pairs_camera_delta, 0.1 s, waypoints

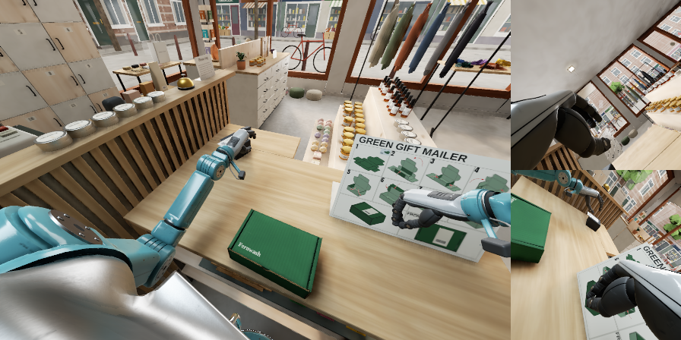R 371 135 435, -1 74 67, -40 -62 68, 0, tips 15 42 123, 21 52 125, 4 49 125. L -18 -111 683, 39 -5 92, -28 95 17, 31, tips 15 -23 125, 21 -70 125, 4 -70 125. Base. Head 33 42. Camera 1368, 0 -74 -67

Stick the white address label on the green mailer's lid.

R: position x=+0 y=+0 z=+0 rotation rx=+0.2 ry=+0.4 rz=+0.3 grip=+1 thumb thumb_x=+0 thumb_y=+1 thumb_z=-1 index index_x=+0 index_y=-1 index_z=+0 middle middle_x=+0 middle_y=-1 middle_z=+0 | L: position x=-108 y=-5 z=+44 rotation rx=-0.7 ry=-0.1 rz=+0.2 grip=-1 thumb thumb_x=+0 thumb_y=+0 thumb_z=+0 index index_x=+0 index_y=+1 index_z=+0 middle middle_x=+0 middle_y=+0 middle_z=+0 | base forward=+0 left=+0 turn_left=+0.0 | head pan=-0.8 tilt=-0.7
